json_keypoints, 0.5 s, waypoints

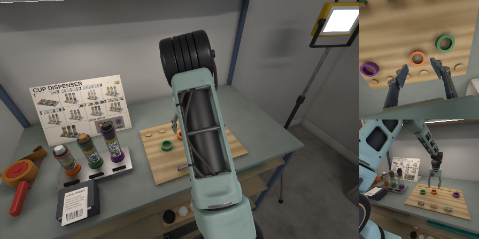R 600 -143 86, 13 1 -99, -8 100 0, 72. Base. Camera -1 104 691, 71 -27 -65, -36 -93 0
{"arm": {"points": [584.8, -144.8, 204.6, 604.0, -189.2, 85.5, 596.3, -97.1, 85.7]}, "base": [0.0, 0.0, 0.000]}

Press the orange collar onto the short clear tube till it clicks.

{"arm": {"points": [583.4, -147.8, 190.1, 602.6, -192.5, 71.1, 595.0, -100.5, 71.2]}, "base": [-0.1, 0.0, 0.000]}
